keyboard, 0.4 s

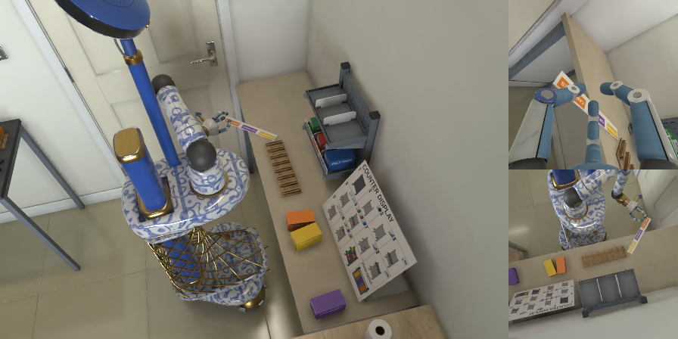R -248 1356 1390, 61 20 76, 74 -49 -46, 26, tips 0 -21 147, 18 10 146, -18 11 146. Base. Camera 2217, -6 79 61, 100 8 0

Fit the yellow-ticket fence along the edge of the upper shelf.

> x1 B 12 -57 0.1
